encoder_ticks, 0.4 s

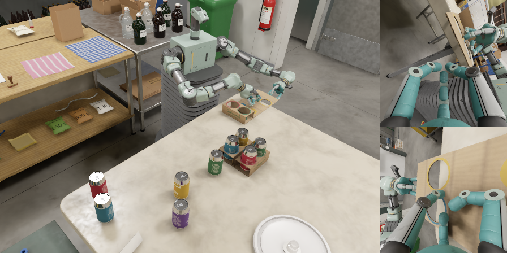R joints 76 17 -73 101 -133 68 -1, 544 125 931, 32 68 -66, -28 -60 -75, 12, tips 0 -5 149, 16 9 108, -16 9 108. L joints 34 50 -18 74 -86 101 -109, 520 298 881, 18 -95 -27, 5 -27 96, 9, tips 0 13 147, 11 -6 146, -11 -6 146. Torso joints 274. Base. Camera 1589 -1229 2012, -61 48 -63, 59 81 5
2916,2243,1218,3193,532,2821,2032,12,0,-5,149,16,9,108,-16,9,108,2440,2621,1838,2890,1067,3196,811,9,0,13,147,11,-6,146,-11,-6,146,274,0,0,2048

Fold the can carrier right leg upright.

2907,2247,1212,3191,533,2819,2029,11,0,3,144,16,9,108,-16,9,108,2444,2619,1835,2884,1066,3199,809,10,0,13,147,12,-6,146,-11,-7,147,274,0,0,2048
